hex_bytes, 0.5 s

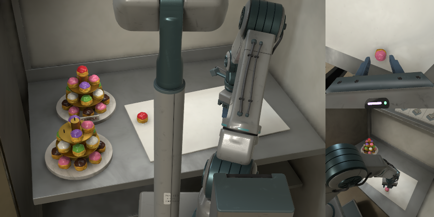R 242 999 1262, -1 100 0, 65 1 76, 52. Camera 1068, 1 61 79, 100 -1 0

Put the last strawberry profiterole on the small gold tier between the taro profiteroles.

7F380C8F18008007FF86B
